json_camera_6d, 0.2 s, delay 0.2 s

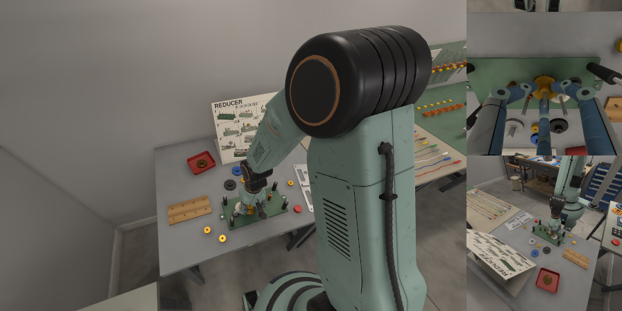R 67 202 709, 0 65 76, -98 -16 14, 27, tips 0 -22 147, 19 10 146, -19 11 146. Base. Camera 715, 0 -65 -76
{"arm": {"position": [0.067, 0.202, 0.709], "rotation": [-0.216, 0.738, -0.639, -0.976, -0.162, 0.143], "gripper": 0.027, "thumb": [0.000, -0.022, 0.147], "index": [0.019, 0.010, 0.146], "middle": [-0.019, 0.011, 0.146]}, "base": [0.000, 0.000, 0.000]}

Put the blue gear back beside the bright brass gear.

{"arm": {"position": [0.067, 0.188, 0.693], "rotation": [-0.216, 0.738, -0.639, -0.976, -0.162, 0.143], "gripper": 0.028, "thumb": [0.000, -0.022, 0.147], "index": [0.019, 0.010, 0.146], "middle": [-0.020, 0.011, 0.147]}, "base": [0.000, 0.000, 0.000]}
